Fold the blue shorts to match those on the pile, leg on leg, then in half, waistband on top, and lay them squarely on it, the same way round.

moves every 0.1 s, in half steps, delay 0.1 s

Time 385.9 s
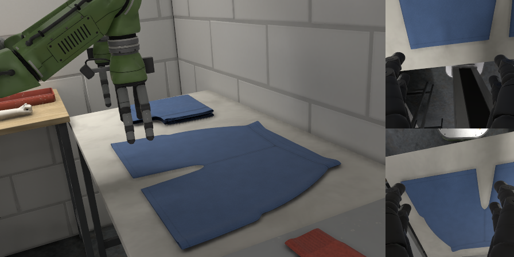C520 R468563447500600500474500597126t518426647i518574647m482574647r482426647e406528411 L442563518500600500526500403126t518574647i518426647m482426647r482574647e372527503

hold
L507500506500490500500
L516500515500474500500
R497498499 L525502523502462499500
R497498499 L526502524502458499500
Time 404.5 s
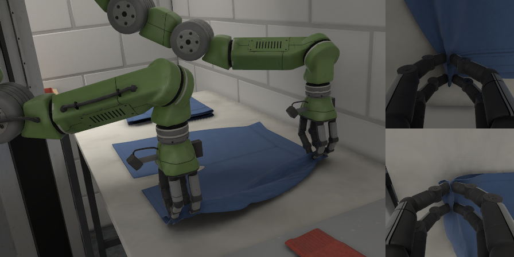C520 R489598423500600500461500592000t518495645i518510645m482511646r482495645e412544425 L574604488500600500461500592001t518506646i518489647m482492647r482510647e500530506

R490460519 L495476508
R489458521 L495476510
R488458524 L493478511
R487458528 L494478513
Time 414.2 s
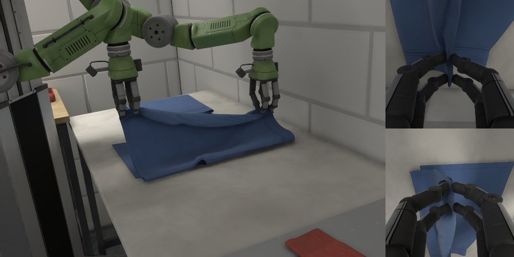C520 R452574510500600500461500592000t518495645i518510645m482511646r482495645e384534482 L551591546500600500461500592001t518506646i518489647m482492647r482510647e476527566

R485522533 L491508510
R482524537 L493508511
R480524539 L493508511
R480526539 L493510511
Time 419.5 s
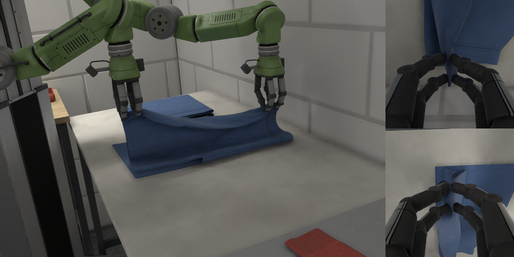C520 R456571497500600500461500592000t518495645i518509645m482511646r482495645e384533484 L554586536500600500461500592001t518506646i518489647m482492647r482510647e480521560

hold
hold
L498498501
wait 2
R499496498499500498500
R502490495499500496500 L497496499
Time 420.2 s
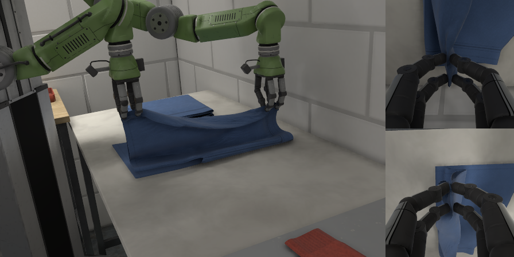C520 R456571497500600500461500592000t518495645i518509645m482511646r482495645e384533484 L554586536500600500461500592001t518506646i518489647m482492647r482510647e480520560

R503482490499500496500 L499494496
R506478487500500494500 L500494496
R507474485499500492500 L500494496
R506472483499500492500 L499494496
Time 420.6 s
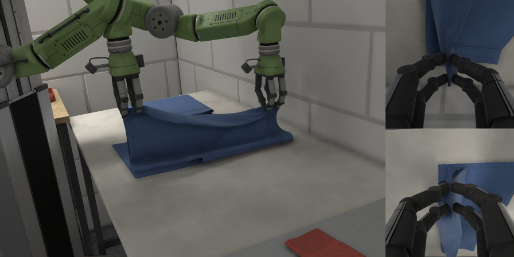C520 R458568495504600500461502592000t518495645i518509645m482511646r482495645e384531484 L554586535500600500461500592001t518506646i518489647m482492647r482510647e481519560

R506470483499500492500e503498503 L500492494
R508470482499500492500e506504504 L500492494
R508470482501500491500e504502505 L500490494
R508468482500500489500e501496504 L500490494
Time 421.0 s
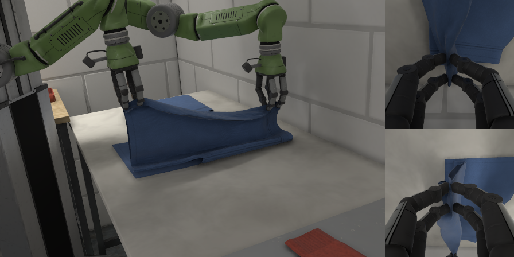C520 R460562491510600499461504592000t518495645i518509645m482511646r482495645e384531485 L555584534500600500461500592001t518506646i518489647m482492647r482510647e481519559

R506472483499500492500e501494504 L500492494
R505474485497500493500e503494503 L499494496
R504478488498500494500e505498502 L499494498
R505482490500500494500e505500502 L499496498
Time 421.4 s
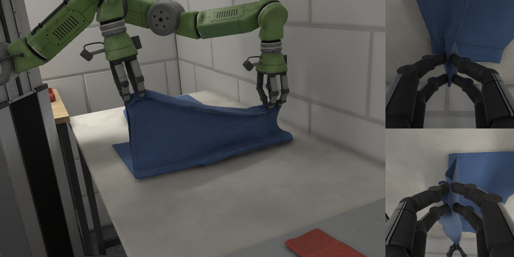C520 R462556487516599499461507592000t518495645i518509645m482511646r482495645e384530485 L555583533500600500461500592001t518506646i518489647m482492647r482510647e482518558

R502488495e505502502
R499494498e503500501
Re503500501
hold
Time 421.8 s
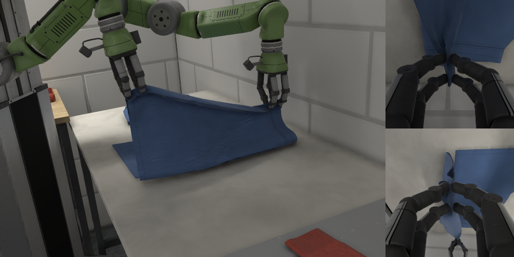C520 R463554486518598499462508592000t518495645i518509645m482511646r482495645e384530485 L555583532500600500461500592001t518506646i518489647m482492647r482510647e482518558

L496498501
hold
hold
hold
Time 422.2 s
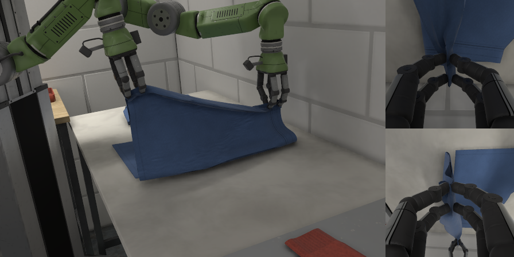C520 R463554486517598499462508592000t518495645i518509645m482511646r482495645e384530485 L555583532500600500461500592001t518506646i518489647m482492647r482510647e482518558

hold
hold
hold
hold
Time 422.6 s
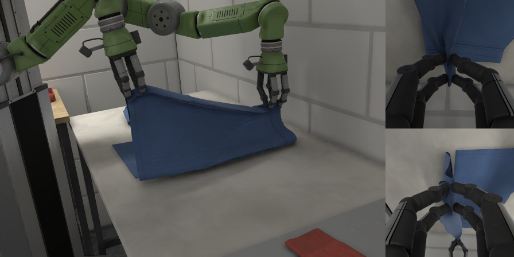C520 R463554486517598499462508592000t518495645i518509645m482511646r482495645e384530485 L555583532500600500461500592001t518506646i518489647m482492647r482510647e482518558

hold
hold
hold
hold
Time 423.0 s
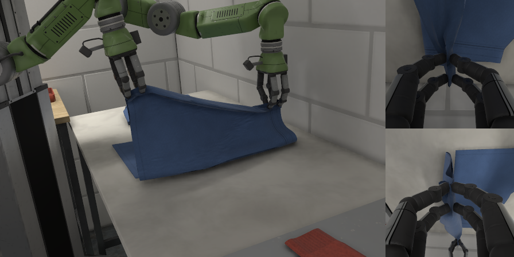C520 R463554486517598499462508592000t518495645i518509645m482511646r482495645e384530485 L555583532500600500461500592001t518506646i518489647m482492647r482510647e482518558

hold
R493504509 L497500503
R489512517 L495502508
R486518525501500502500 L493506511
R485520529 L492506514
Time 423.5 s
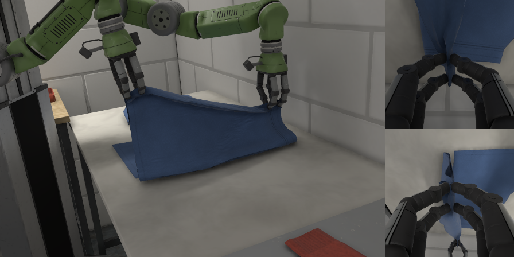C520 R462556488517598499462508592000t518495645i518509645m482511646r482495645e383532485 L555584533500600500461500592001t518506646i518489647m482492647r482510647e481519559

R483524534501498504500 L492510514
R482526537 L493510515
R480530539500500504500 L491512516
R479532542 L491512516
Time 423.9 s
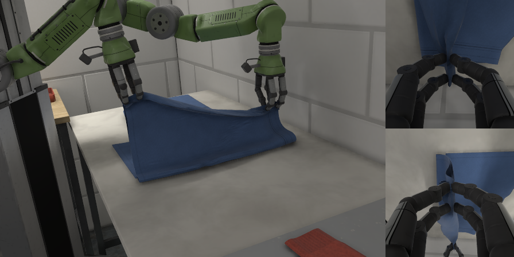C520 R458562495515599500461506592000t518495645i518509645m482511646r482495645e381536483 L554586536500600500461500592001t518506646i518489647m482492647r482510647e480522560

R478536544501500504500 L491512516
R476538545501500504500 L492516518
R476540545501500504500 L490518519
R476542545501500504500 L490518519
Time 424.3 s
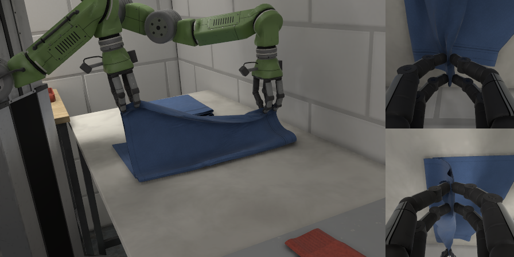C520 R454569504512599499461506592000t518495645i518509645m482511646r482495645e381541481 L552589539500600500461500592001t518506646i518489647m482492647r482510647e478525562

R478544544502500506500 L491518516
R478544544e505514492 L491518516
R478546544501500504500e505516492 L491520516e498504505
R477548543500500504500 L493520515
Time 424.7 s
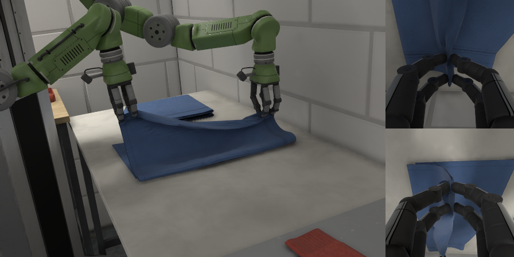C520 R450579513509600499461504592000t518495645i518509645m482511646r482495645e381545479 L551593542500600500461500592001t518506646i518489647m482492647r482510647e476527564

R479548542500500506500 L493520515
R480546539 L493520515
R482544537501498504500 L492520514
R481544535501498504500 L492520512
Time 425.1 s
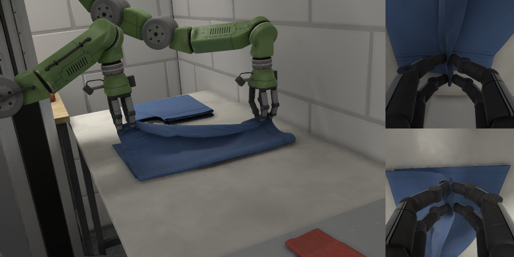C520 R446589522506600499461503592000t518495645i518509645m482511646r482495645e384550478 L550598546500600500461500592001t518506646i518489647m482492647r482510647e475530566

R483542534501500504500 L493518511
R484542532501500504500 L493518511
R486538526501500504500 L495516510
R485536523501500504500 L495516508
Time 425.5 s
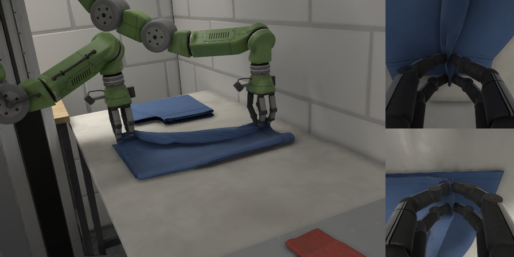C520 R443598528503600499461502592000t518495645i518509645m482511646r482495645e386553479 L549602548500600500461500592001t518506646i518489647m482492647r482510647e474531567

R487532522 L496514508
R488530519501500504500 L496514506
R490524514 L498510505
R492520512 L498508505
